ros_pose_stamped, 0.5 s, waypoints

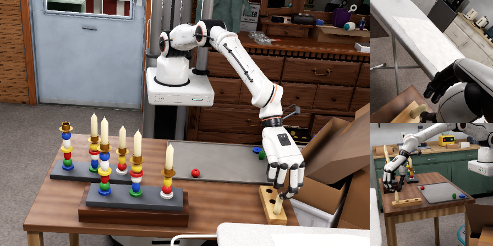R 890 270 122, 2 0 -100, 97 26 2, 29, tips 21 41 177, 34 91 178, 8 92 178, -14 57 93, -30 56 84. Camera 1935 -219 874, -88 14 -45, 12 99 8
pose: {position: {x: 0.8897, y: 0.2701, z: 0.1218}, orientation: {x: 0.610, y: 0.792, z: 0.005, w: 0.008}}
gripper: {position: 0.0291}
thumb: {thumb_x: 0.0213, thumb_y: 0.0413, thumb_z: 0.1767}
index: {index_x: 0.0340, index_y: 0.0912, index_z: 0.1782}
middle: {middle_x: 0.0085, middle_y: 0.0921, middle_z: 0.1782}
ring: {ring_x: -0.0141, ring_y: 0.0570, ring_z: 0.0934}
little: {little_x: -0.0299, little_y: 0.0558, little_z: 0.0842}

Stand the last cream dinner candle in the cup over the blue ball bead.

pose: {position: {x: 0.8917, y: 0.2694, z: 0.0823}, orientation: {x: 0.613, y: 0.790, z: 0.006, w: 0.011}}
gripper: {position: 0.0290}
thumb: {thumb_x: 0.0215, thumb_y: 0.0416, thumb_z: 0.1767}
middle: {middle_x: 0.0084, middle_y: 0.0914, middle_z: 0.1782}
ring: {ring_x: -0.0142, ring_y: 0.0569, ring_z: 0.0931}
little: {little_x: -0.0295, little_y: 0.0557, little_z: 0.0843}
